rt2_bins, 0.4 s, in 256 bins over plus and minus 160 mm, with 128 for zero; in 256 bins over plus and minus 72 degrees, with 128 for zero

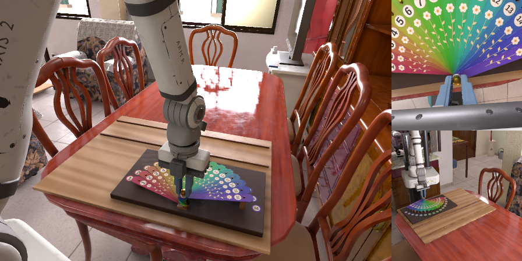R 439 -22 84, 0 0 -100, 18 -98 0, 14. Base. Camera 76 -258 513, 75 43 -51, 51 -86 3

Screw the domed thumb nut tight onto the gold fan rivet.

0 128 128 128 128 128 130 206 128 128 128
